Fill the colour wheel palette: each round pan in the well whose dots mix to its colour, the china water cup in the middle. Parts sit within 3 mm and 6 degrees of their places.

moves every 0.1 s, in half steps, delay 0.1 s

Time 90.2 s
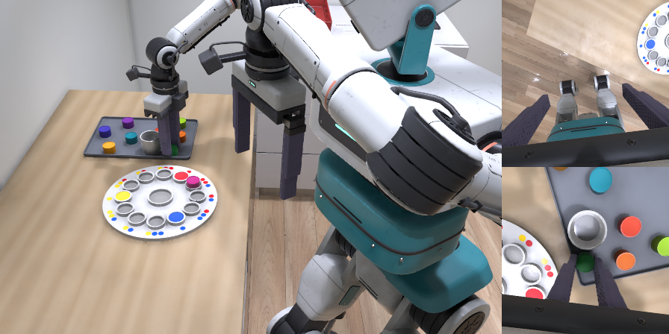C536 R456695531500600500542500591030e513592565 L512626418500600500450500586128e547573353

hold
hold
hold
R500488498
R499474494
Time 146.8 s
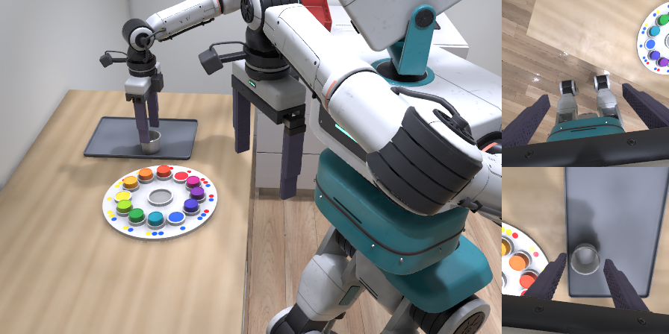C536 R442687536500600500517500599066e509601565 L512626418500600500450500586128e547573353

R500520500
R500508500500500500460
R500502500500500500460
R500502500500500500460
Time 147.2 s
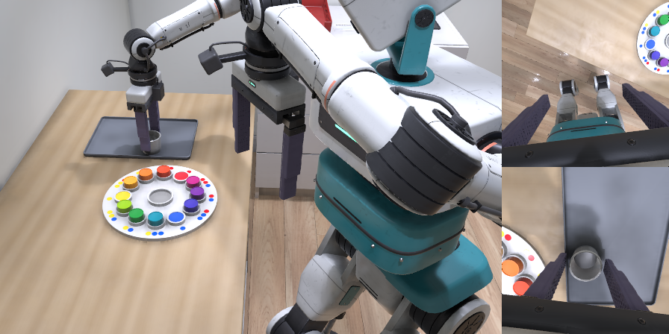C536 R442692536500600500517500599066e508602565 L512626418500600500450500586128e547573353

hold
R500500500500500500460
R500500500500500500490
R500500500500500500490
R500500500500500500490
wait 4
R500488500
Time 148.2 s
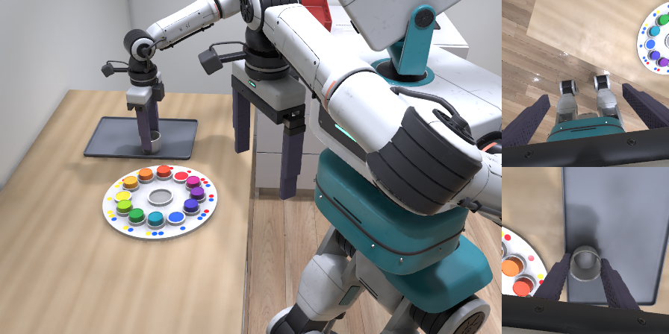C536 R442692536500600500517500599052e508602565 L512626418500600500450500586128e547573353

R501472496
R505458478
R512454456
R518464430
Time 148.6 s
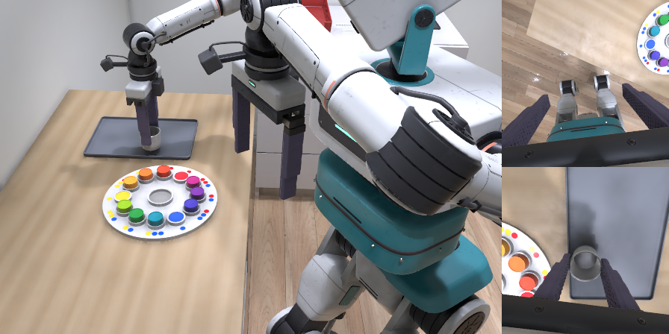C536 R442688535500600500517500599052e508601565 L512626418500600500450500586128e547573353

R524476410
R527488399
R529496396
R529500396
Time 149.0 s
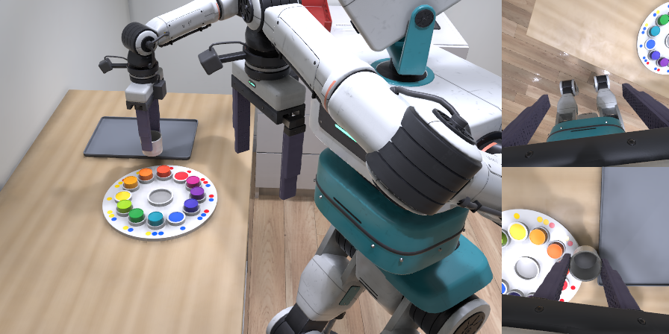C536 R447681515500600501517499599052e504606564 L512626418500600500450500586128e547573353

R527502399
R524506404
R523512414
R517514440
